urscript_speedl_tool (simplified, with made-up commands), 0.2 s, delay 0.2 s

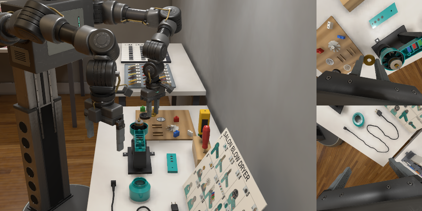R -144 550 922, 0 100 0, 80 0 -60, 110. L -7 716 1442, 0 100 0, -70 0 -71, 33. Base. Camera 900, 1 43 90, 100 -2 0

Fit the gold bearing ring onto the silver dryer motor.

right: speedl(in_tool([0.000, 0.000, 0.000, 0.00, 0.00, 0.00]), a=5)
right: rq_move(0)
left: speedl(in_tool([0.001, 0.135, -0.035, 0.01, 0.01, -0.05]), a=5)
left: rq_move(194)
set_base([0.000, 0.000, 0.00])
